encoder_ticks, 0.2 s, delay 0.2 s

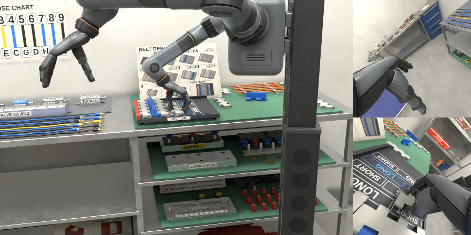R joints 45 67 -71 90 -94 99 14, 382 -309 56, 0 0 -100, -95 -32 0, 33, tips 17 23 123, 26 72 125, 6 72 124, -14 68 121. L joints 64 107 -60 105 -98 61 -135, 542 404 352, 0 0 -100, -92 -39 0, 96, tips 17 13 122, 29 -106 123, 6 -107 125, -18 -107 121. Torso joints 767. Base. Camera 38 1457 598, 19 -93 -31, -98 -18 -3
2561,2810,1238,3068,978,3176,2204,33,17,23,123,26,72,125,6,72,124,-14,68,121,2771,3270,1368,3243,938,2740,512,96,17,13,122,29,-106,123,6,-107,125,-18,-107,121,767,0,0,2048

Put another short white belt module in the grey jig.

2561,2809,1238,3068,978,3175,2204,40,17,19,124,26,75,125,6,76,124,-15,71,121,2771,3270,1368,3243,938,2740,512,96,17,13,122,29,-106,123,6,-107,125,-18,-107,121,767,0,0,2048
